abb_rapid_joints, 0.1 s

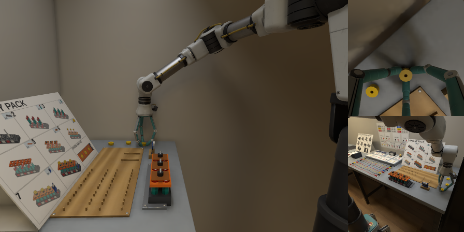R joints 82 70 -119 80 93 -53 -100, 479 -606 12, 0 0 -100, -35 94 0, 19, tips 0 -16 199, 14 8 199, -14 9 199. Torso joints 515. Base. Camera 405 304 351, -8 -98 -21, -100 7 5
MoveAbsJ [82.4,69.8,-119.4,80.5,93.4,-53.2,-100.3], vmax, fine, tool0;
g_MoveTo 19.4;
Set_thumb [0.0,-15.8,198.7];
Set_index [13.5,8.3,199.0];
Set_middle [-14.2,8.6,198.7];
Set_torso [514.7];
Set_base [0.0,0.0,0.0];

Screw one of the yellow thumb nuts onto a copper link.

MoveAbsJ [83.2,70.5,-119.2,81.4,93.0,-54.1,-100.0], vmax, fine, tool0;
g_MoveTo 4.7;
Set_thumb [0.0,-3.2,194.7];
Set_index [-3.4,-2.7,192.1];
Set_middle [1.3,-1.2,192.7];
Set_base [-0.1,0.0,0.0];
